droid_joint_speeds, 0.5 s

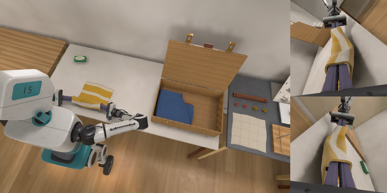R joints 69 59 -129 103 40 38 142, 366 -99 63, 26 94 -22, 69 -2 73, 4. L joints 71 55 -130 101 38 39 145, 373 79 63, 20 -95 -22, -69 2 -73, 4. Torso joints 387. Base. Camera -125 -568 1412, 43 7 -90, 21 -98 3

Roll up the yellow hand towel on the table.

[0.10, -0.09, -0.15, -0.04, 0.00, -0.04, 0.42, 0.98, 0.09, -0.10, -0.17, -0.06, 0.01, 0.00, 0.42, 1.00, 0.000, 0.000, 0.000, 0.000]
